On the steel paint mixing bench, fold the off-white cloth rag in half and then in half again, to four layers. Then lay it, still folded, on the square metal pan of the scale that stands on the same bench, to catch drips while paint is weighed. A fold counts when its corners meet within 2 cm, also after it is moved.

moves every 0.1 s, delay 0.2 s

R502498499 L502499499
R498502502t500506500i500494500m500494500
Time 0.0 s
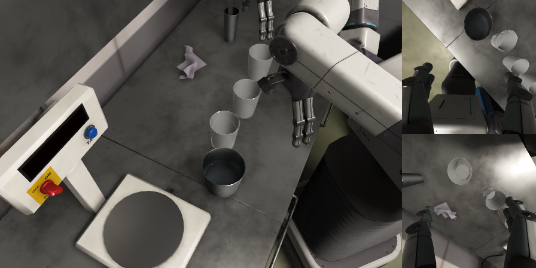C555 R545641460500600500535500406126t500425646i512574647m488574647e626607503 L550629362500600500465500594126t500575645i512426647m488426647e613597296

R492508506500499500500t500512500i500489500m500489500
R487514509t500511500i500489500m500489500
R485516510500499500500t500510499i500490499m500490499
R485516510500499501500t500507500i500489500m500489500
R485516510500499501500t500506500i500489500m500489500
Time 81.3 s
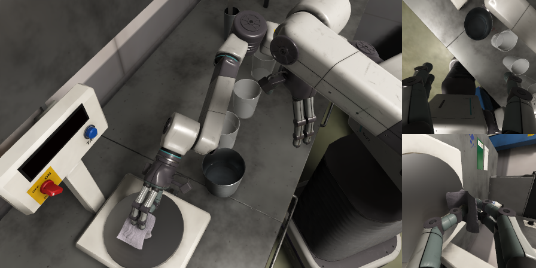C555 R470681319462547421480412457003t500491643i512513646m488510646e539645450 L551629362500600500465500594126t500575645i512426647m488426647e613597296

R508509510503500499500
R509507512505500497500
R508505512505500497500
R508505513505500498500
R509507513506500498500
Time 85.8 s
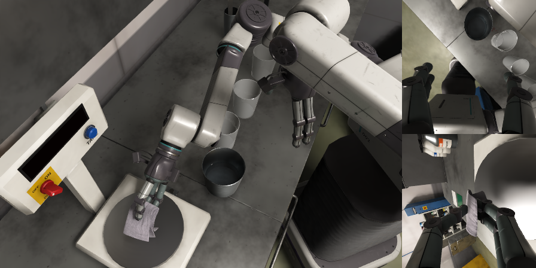C555 R470676322461552423523586546003t500491644i512512646m488510646e542636451 L550629362500600500465500594126t500575645i512426647m488426647e613597296

hold
hold
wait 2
R504505494498500501500e496512496
R506512489496500502500e494519495
R507518488496500502500e493525495
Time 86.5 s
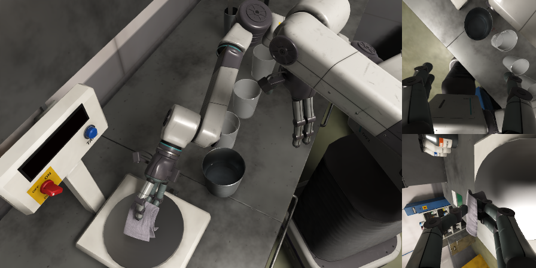C555 R470676322461551423523586546003t500491644i512512646m488510646e542636451 L550629362500600500465500594126t500575645i512426647m488426647e613597296

R505517492496500502500e494525497
R504515498e497515499
R503514504e499503499
R502508509501500500500e501494500
R502506513503500499500e502492503
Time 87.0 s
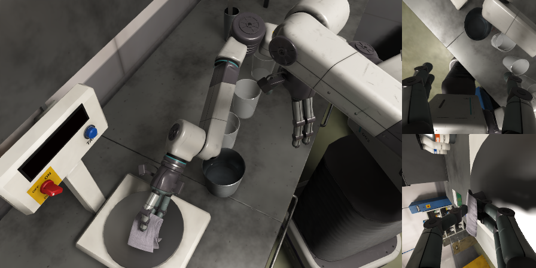C555 R472686319460546420521589540003t500491644i512512646m488510646e539646451 L550629362500600500465500594126t500575645i512426647m488426647e613597296

R502503514503500499500
R502505514503500498500
R502503514505500498500
R503503514507500497500i500493497e504483498
R503504514508500496500
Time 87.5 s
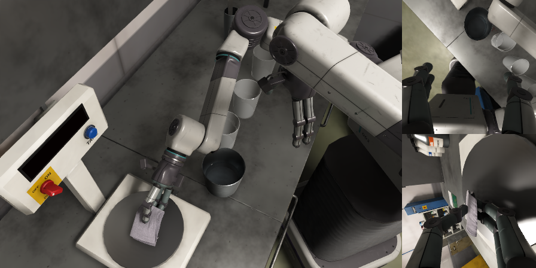C555 R472689325461550423523587544003t500491644i512512646m488510646e541642454 L550629362500600500465500594126t500575645i512426647m488426647e613597296

R504505513508500496500
R504505510508500496500
R504504508507500497500
R504501504504500498500
R503499502502500499500
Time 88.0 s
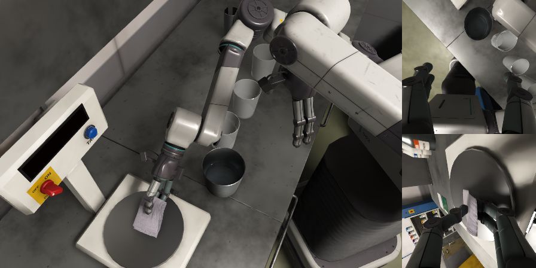C555 R473692332465562430528578555003t500491644i512512646m488510646e543634454 L551629362500600500465500594126t500575645i512426647m488426647e613597296

hold
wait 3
Rt500505498i500494498m500495498
Rt500498500i500500499m500501499
Rt500490501i500507500m500508500
Rt500487502i500509501m500510501
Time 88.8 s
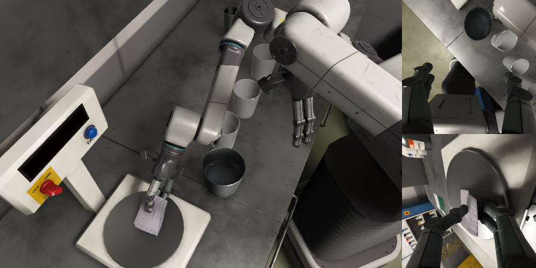C555 R473692333466564432529577557003t500491644i512512646m488511646e543634454 L550629362500600500465500594126t500575645i512426647m488426647e613597296

Rt500488502i500510501m500510501
Rt500494501i500510501m500509501
Rt500498500i500509501m500509501
Ri500509501
R502502500m500508502
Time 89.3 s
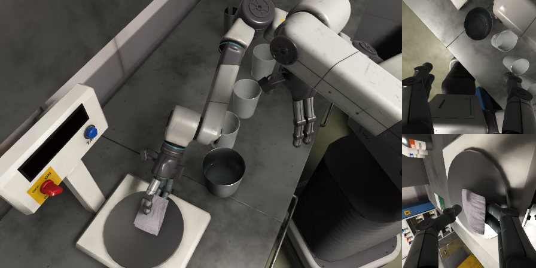C555 R473691333466564431529577557023t500478646i512518646m488518646e543633454 L551629362500600500465500594126t500575645i512426647m488426647e613597296

Ri500508501
Ri500508502m500508502
hold
R504503504
R507503511
R510503516
R511503518
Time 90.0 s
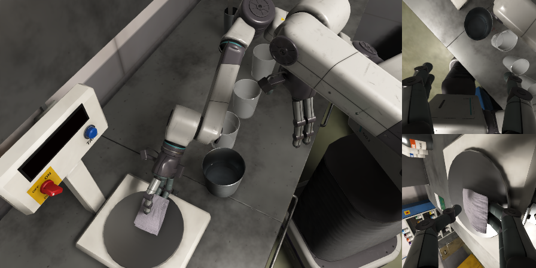C555 R474691334466564431529577557026t500478645i512521647m488521647e543633454 L551629362500600500465500594126t500575645i512426647m488426647e613597296

R511503518t500494500i500513501m500513500
R511502518t500489500i500520500m500520499
R509494516502500499500t500484500i500527499m500527498
R508483513504500498500t500483500i500532497m500531497
R508468509505500497500i500521498m500522498
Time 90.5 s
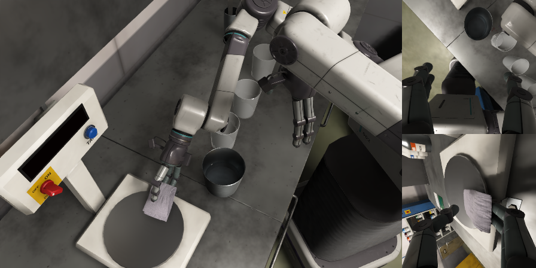C555 R478690342465564431529577557041t500471645i512529647m488529646e546632464 L551629362500600500465500594126t500575645i512426647m488426647e613597296

R508457509507500497500i500501500m500501501
R507458509507500497500i500491501m500491502
R506465507506499497500
R504479504i500494501m500494501
R502490502502500499500
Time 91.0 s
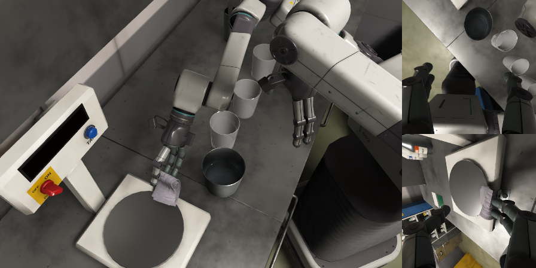C555 R481673349469573439533568565073t500456645i512546646m488546646e551624466 L551629362500600500465500594126t500575645i512426647m488426647e613597296

hold
R502498499
hold
hold
hold
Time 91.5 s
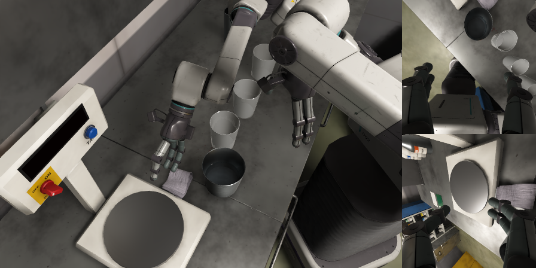C555 R481671349470574440534567566070t500456645i512543647m488543647e551624466 L550629362500600500465500594126t500575645i512426647m488426647e613597296

hold
hold
R500500500
hold
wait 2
R502500500500502497500t500502500i500497500m500497500e496506497
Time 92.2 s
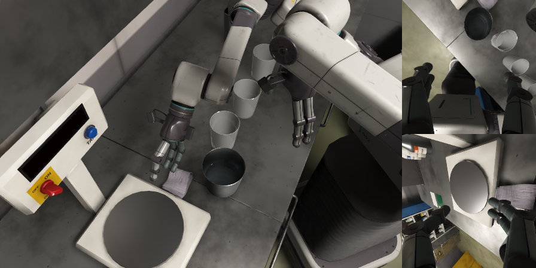C555 R481671349470574440534567566070t500456645i512543647m488543647e551624466 L550629362500600500465500594126t500575645i512426647m488426647e613597296

R502502500499505494500t500508500i500492500m500492500e494510497
R501504501499507491500t500501500i500499500m500499500e492512495
R500505502499509488500t500505500i500497500m500496500e493509493
R500506502498510486500t500502500i500498500
R501508502498511486500t500505500i500495500m500495500
R501507502498511486500t500505500i500495500m500495500
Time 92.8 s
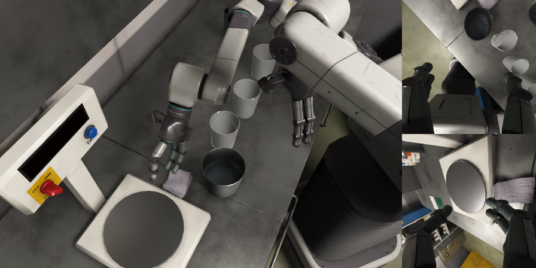C555 R481673350474577442547563562063t500460645i512539647m488539647e549627465 L550629362500600500465500594126t500575645i512426647m488426647e613597296

R501507502499511486500i500495500m500495500
R501507502499510485500t500504499i500497499
R500507502498511485500t500502500i500498500
R500507503498511486500t500503500i500497500m500497500
R501507503498511486500t500500501i500499500m500499500
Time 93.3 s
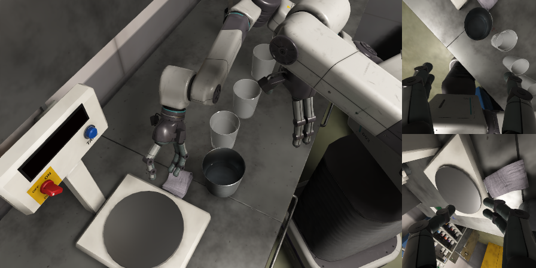C555 R481678351485581444575547547049t500467645i512533647m488533647e547629462 L551629362500600500465500594126t500575645i512426647m488426647e613597296

R501507503498510486500t500499500
R501507502498510485500
R500507502499511485500
R500507502499511486500
R501508503499511486500
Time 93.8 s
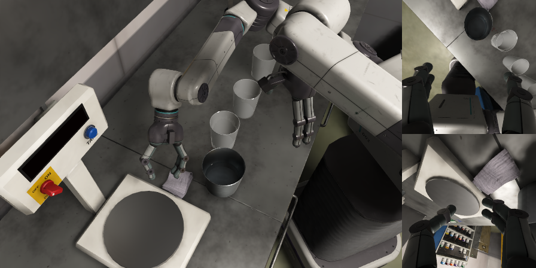C555 R481683353494582443591528531048t500467645i512532647m488532647e546630461 L551629362500600500465500594126t500575645i512426647m488426647e613597296

R501507503498510486500
R500506503498510486500
R500507503498511486500
R501508502498511486500
R501507502498511486500
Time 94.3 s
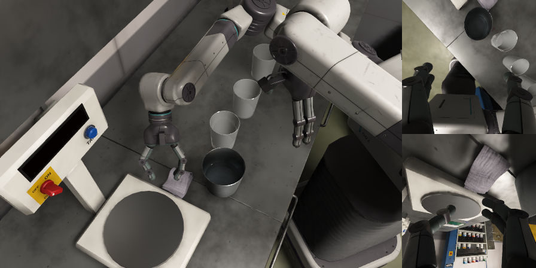C555 R480687354504581441599504513048t500467645i512532647m488532647e545633459 L550629362500600500465500594126t500575645i512426647m488426647e613597296

R501507503499510485500
R501508503499510485500
R501507502498510486500
R501506502498509488500
R501504502499507491500
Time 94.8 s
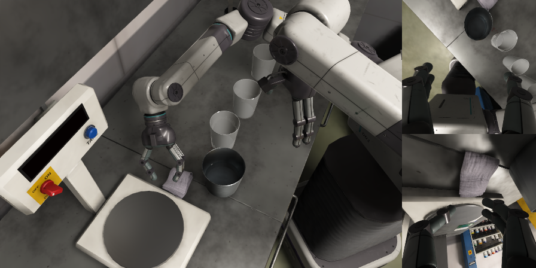C555 R480692356514577437597478494048t500467645i512532647m488532647e543637458 L550629362500600500465500594126t500575645i512426647m488426647e613597296

R501502501500505494500
R501501500500503496500
hold
hold
hold
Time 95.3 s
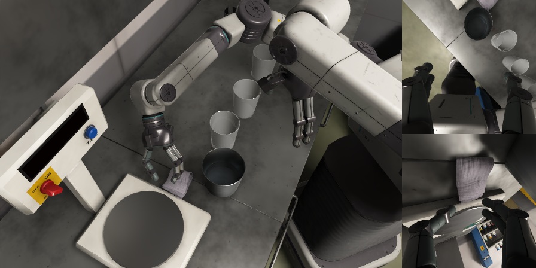C555 R480694356518573434591463483048t500467645i512532647m488532647e542639458 L551629362500600500465500594126t500575645i512426647m488426647e613597296

hold
hold
R502497500
hold
R502497500
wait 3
R504507498499499499500
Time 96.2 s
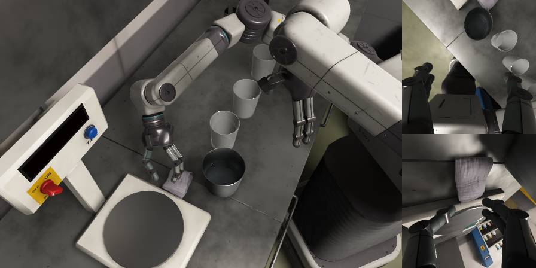C555 R480694357518573434591462483048t500467645i512532647m488532647e543639458 L550629362500600500465500594126t500575645i512426647m488426647e613597296

R505515496499498498500
R505516495
R504511495
R504508496499500500500
R504507497
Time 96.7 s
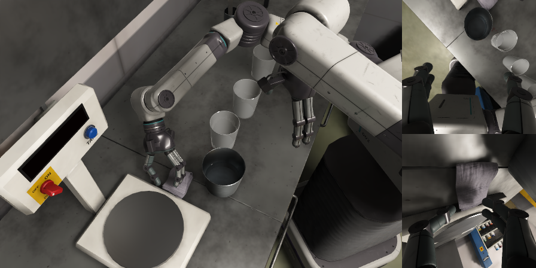C555 R481700355520572434591460485048t500467645i512532647m488532647e542641457 L550629362500600500465500594126t500575645i512426647m488426647e613597296

R503504498500500500500
hold
hold
R505499498
R508499497
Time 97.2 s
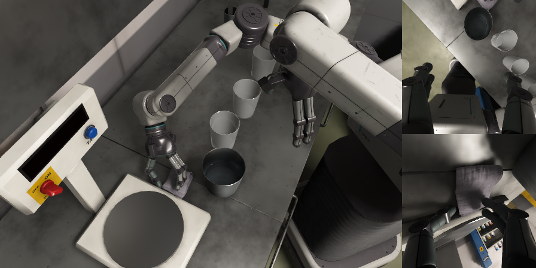C555 R482702354520572433591460485048t500467645i512532647m488532647e541643457 L551629362500600500465500594126t500575645i512426647m488426647e613597296

R509498497
R508497497500499499500t500500501
R508496498499499498500
R507495498498498498500t500500501
hold
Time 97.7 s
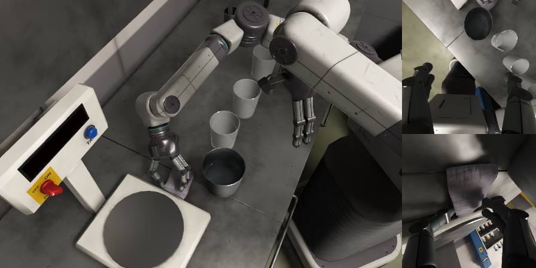C555 R485702353522572434590460486048t500467646i512532647m488532647e542642458 L550629362500600500465500594126t500575645i512426647m488426647e613597296

hold
R502498500t500500499
hold
Rt500503499i500498500m500498500
R501498500500499499500t500505499m500497499
R500498501500498499500t500507499i500496499m500495499
R500499501499497500500t500507499i500496499
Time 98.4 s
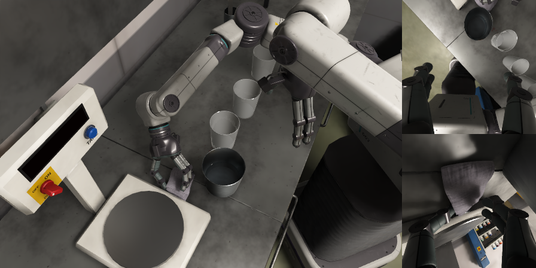C555 R486701353524570433590458488047t500467645i512531647m488531647e542643458 L550629362500600500465500594126t500575645i512426647m488426647e613597296

R499499501499497500500t500505499i500496499m500496499
R499498500499497500500t500500501i500499501m500499501
R499498500499497500500t500502501i500497501m500496501
R499499501499497499500t500503501i500497501
R499499501499497499500i500495500m500495500
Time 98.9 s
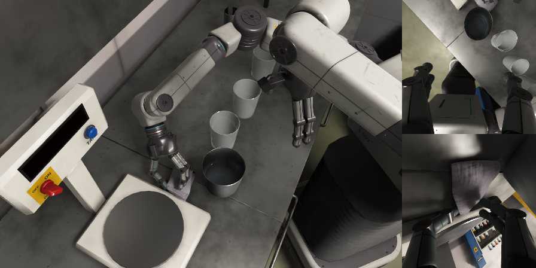C555 R485701354528569433590457493036t500474645i512527646m488527646e541644456 L550629362500600500465500594126t500575645i512426647m488426647e613597296

R499499500499497500500t500504500i500495500m500495500
R499499500499497500500t500505500i500495500m500495500
R500499500499497500500i500495500m500495500
R500499501499497500500t500504500i500495500m500495500
R499498501499497499500t500504500i500495500m500495500
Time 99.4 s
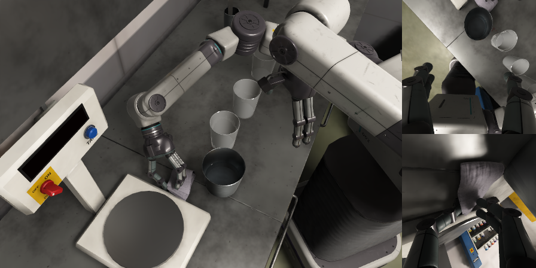C555 R484702354532567433590456499024t500480645i512521647m488520647e540646453 L550629362500600500465500594126t500575645i512426647m488426647e613597296

R499498500499497499500t500501500i500499500m500499500
R499499499500498500500t500505499i500497499m500496499
R500500499t500508497i500494498m500494498
R500499500t500503500i500496500m500497500
Ri500499500m500499500
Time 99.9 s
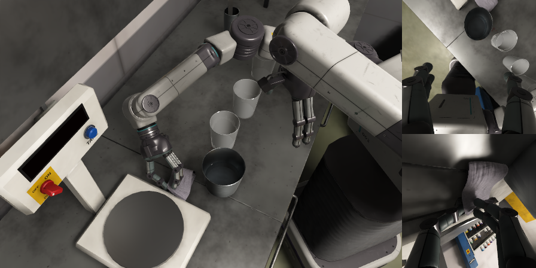C555 R483702354536566434589455504014t500485645i512516646m488515646e539648450 L550629362500600500465500594126t500575645i512426647m488426647e613597296

Rt500503499i500497499m500497499
Rt500507497i500494498m500494498
hold
hold
hold
